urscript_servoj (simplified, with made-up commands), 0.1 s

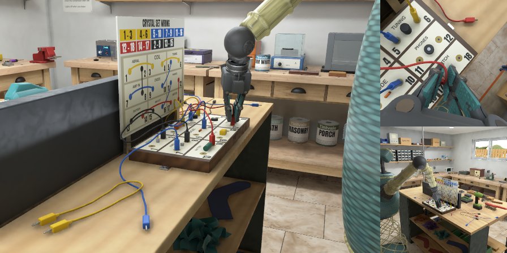R joints 144 39 24 129 -87 -57 119, 610 -289 947, 18 -23 -96, -75 -66 1, 11. Torso joints 604. Base. Camera 52 684 1219, 57 -77 -27, -80 -60 2
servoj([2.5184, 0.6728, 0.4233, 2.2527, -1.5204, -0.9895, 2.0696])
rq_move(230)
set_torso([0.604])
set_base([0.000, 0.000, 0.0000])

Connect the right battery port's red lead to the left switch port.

servoj([2.5209, 0.6737, 0.4235, 2.2522, -1.5177, -0.9909, 2.0667])
rq_move(200)
